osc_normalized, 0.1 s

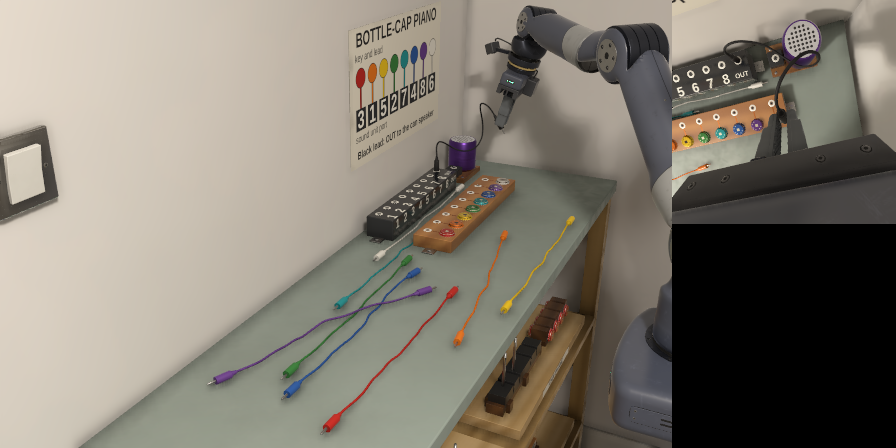R 547 -446 981, 29 -2 -96, 2 -100 3, 11. Base. Camera 30 1211 1467, 46 -80 -40, -87 -49 -2

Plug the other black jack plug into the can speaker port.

[0.107, -0.002, -0.026, 0.007, -0.126, -0.006, 1.00, 0.000, 0.000, 0.000]
